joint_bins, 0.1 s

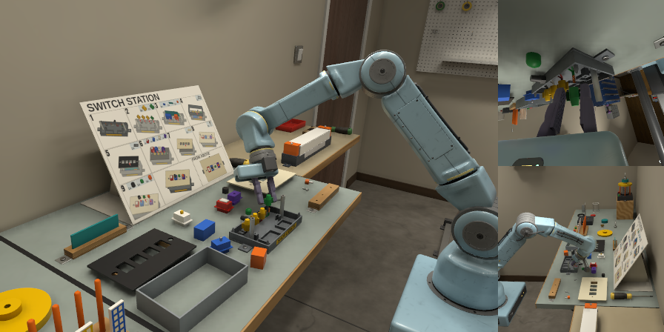R joints 6 38 26 89 -16 95 -160, 511 163 52, -50 34 -79, -58 -81 2, 23. Torso joints 404. Camera 125 903 437, 49 -80 -34, -84 -54 5

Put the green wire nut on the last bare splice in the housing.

128 127 128 130 128 124 129 0 128
